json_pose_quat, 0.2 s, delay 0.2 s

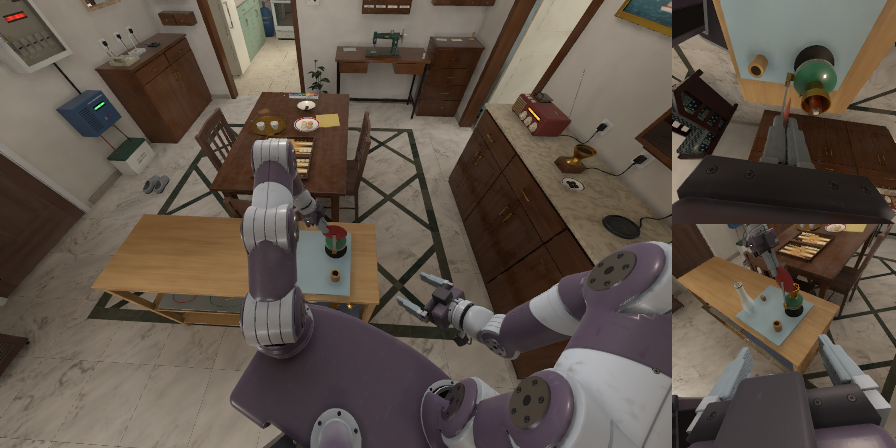R 309 -63 386, 34 75 -56, 92 -38 3, 94. L 459 305 262, 9 -46 -88, 96 28 -5, 6. Base. Camera 9 34 1007, 53 26 -81, 44 -90 0
{"right": {"position": [0.309, -0.063, 0.386], "rotation": [0.246, -0.731, -0.497, -0.397], "gripper": 0.094}, "left": {"position": [0.459, 0.305, 0.262], "rotation": [0.178, 0.575, 0.781, -0.165], "gripper": 0.006}, "base": [0.000, 0.000, 0.000]}

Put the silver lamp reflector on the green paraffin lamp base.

{"right": {"position": [0.309, -0.062, 0.386]}, "left": {"position": [0.460, 0.305, 0.248], "rotation": [0.180, 0.577, 0.780, -0.161], "gripper": 0.022}}
